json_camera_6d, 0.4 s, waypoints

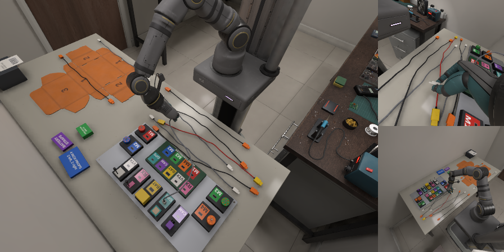R -59 -40 798, 11 19 98, 72 66 -21, 0, tips 15 30 105, 13 47 106, 6 38 53. Base. Camera 696, 5 -57 -82
{"arm": {"position": [-0.059, -0.040, 0.798], "rotation": [0.689, -0.722, 0.066, 0.717, 0.665, -0.210], "gripper": 0.000, "thumb": [0.015, 0.030, 0.105], "index": [0.013, 0.047, 0.106], "middle": [0.006, 0.038, 0.053]}, "base": [0.000, 0.000, 0.000]}

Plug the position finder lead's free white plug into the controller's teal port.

{"arm": {"position": [-0.067, -0.021, 0.755], "rotation": [0.915, -0.291, 0.280, 0.373, 0.874, -0.310], "gripper": 0.000, "thumb": [0.015, 0.038, 0.102], "index": [0.015, 0.037, 0.103], "middle": [0.006, 0.038, 0.053]}, "base": [0.000, 0.000, 0.000]}
